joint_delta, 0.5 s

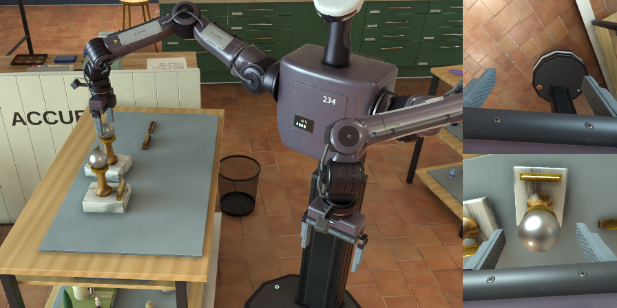R joints -1 115 -28 72 -69 32 134, 316 -691 197, 0 0 -100, -88 -48 0, 90. L joints 139 39 -132 105 -74 33 146, 479 228 271, 0 0 -100, 0 -100 0, 110. Torso joints 796. Base. Camera 1243 510 1031, -68 -49 -54, -59 80 2

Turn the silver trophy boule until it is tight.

R470609499482479620478500 L500498501499499502501500 T499 B500500500
